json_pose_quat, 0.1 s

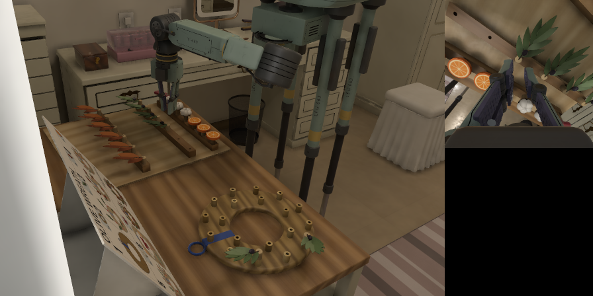R 541 -155 112, 0 1 -100, 38 -92 0, 17. Base. Camera 1293 722 672, -65 -55 -52, -67 74 5
{"arm": {"position": [0.541, -0.155, 0.112], "rotation": [0.002, -0.981, -0.195, -0.002], "gripper": 0.017}, "base": [0.000, 0.000, 0.000]}

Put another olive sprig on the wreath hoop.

{"arm": {"position": [0.541, -0.155, 0.109], "gripper": 0.024}}
